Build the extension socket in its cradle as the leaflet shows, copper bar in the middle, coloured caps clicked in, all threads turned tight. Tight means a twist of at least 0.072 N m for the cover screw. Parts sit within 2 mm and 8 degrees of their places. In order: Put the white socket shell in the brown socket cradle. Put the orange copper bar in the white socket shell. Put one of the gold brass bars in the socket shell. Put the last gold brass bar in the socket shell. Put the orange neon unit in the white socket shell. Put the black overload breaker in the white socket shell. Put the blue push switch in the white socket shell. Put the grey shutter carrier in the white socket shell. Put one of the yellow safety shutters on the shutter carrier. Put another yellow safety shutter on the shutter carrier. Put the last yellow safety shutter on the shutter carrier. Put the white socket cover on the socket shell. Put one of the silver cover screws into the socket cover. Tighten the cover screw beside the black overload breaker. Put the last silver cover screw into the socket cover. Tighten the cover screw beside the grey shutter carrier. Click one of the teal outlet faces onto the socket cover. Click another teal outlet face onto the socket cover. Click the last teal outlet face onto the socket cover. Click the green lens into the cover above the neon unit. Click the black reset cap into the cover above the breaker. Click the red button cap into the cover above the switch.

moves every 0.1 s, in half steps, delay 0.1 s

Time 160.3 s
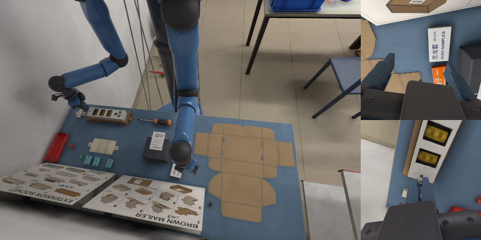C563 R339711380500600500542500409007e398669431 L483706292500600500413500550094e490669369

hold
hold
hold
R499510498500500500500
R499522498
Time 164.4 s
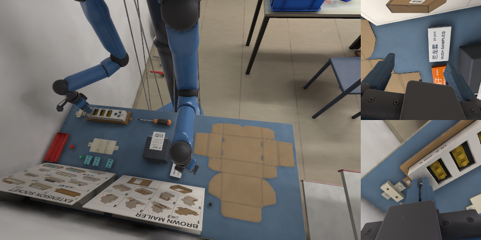C563 R339717379500600500582500443007e399669432 L483706292500600500413500550094e490669369

R500502500500500500507
hold
hold
hold
hold
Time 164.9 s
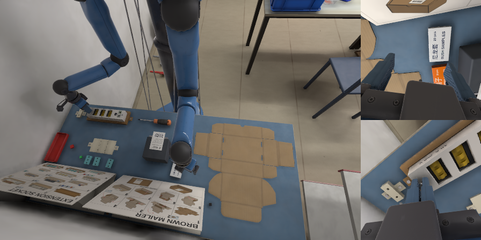C563 R339718379500600500582500443014e399669432 L483706292500600500413500550094e490669369

hold
R502498499500492500500
R502498501500450500500
R501500502500406500500
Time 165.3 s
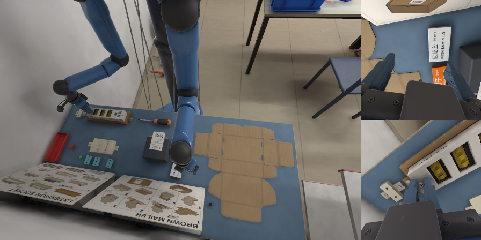C563 R340718379500600500590500457014e399669432 L483706292500600500413500550094e490669368

R500500500500388500500
R500500500500382500500
R500498500500382500500
R500500500500382500500
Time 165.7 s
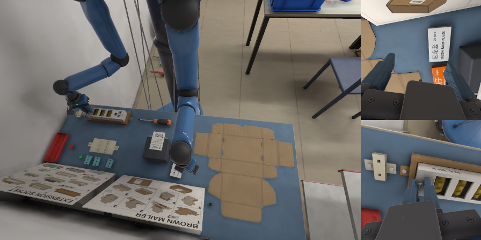C563 R340718379500600500591500541014e399669432 L483706292500600500413500550094e490669369

R500500500500382500500
R500500500500382500500
R500498500500382500500
R500500500500380500500
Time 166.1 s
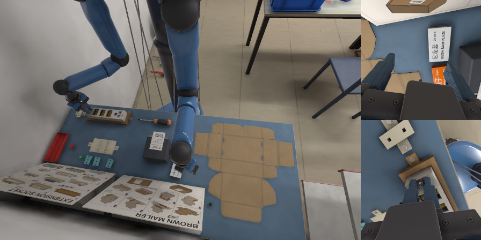C563 R340718379500600500525500597014e399669432 L483706292500600500413500550094e490669369

R500500500500380500500
R500500500500382500500
R500498500500382500500
R500500500500382500500
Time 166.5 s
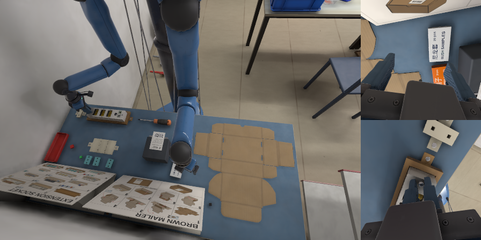C563 R340718379500600499440500580014e399669432 L483706292500600500413500550094e490669369

R500500500500382500500
R500500500501382502500
R501500502501382502500
R501500502500380500500
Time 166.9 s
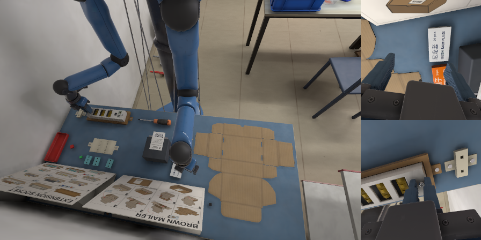C563 R340718379500600500400500503014e399669432 L483706292500600500413500550094e490669369

R500498500500382500500
R500498500500382500500
R500500500500382500500
R500500500500382500500
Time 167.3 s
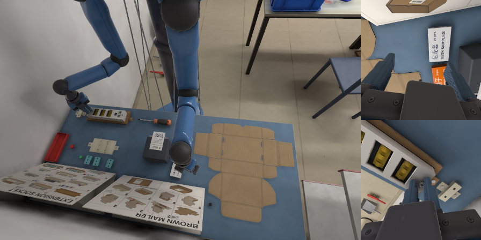C563 R340718379500600500435500424014e399669432 L483706292500600500413500550094e490669369

R500500500501382502500
R500500500501382502500
R500500500500382500500
R500500500500390500500
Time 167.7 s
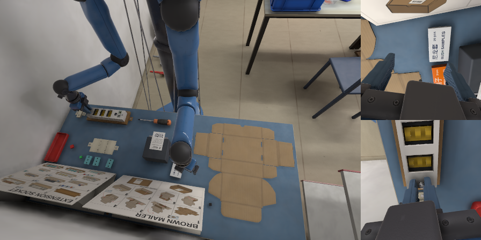C563 R339718379500600500518500402014e399669432 L483706292500600500413500550094e490669369

R500500500500430500500
hold
R500498500500496500500
hold
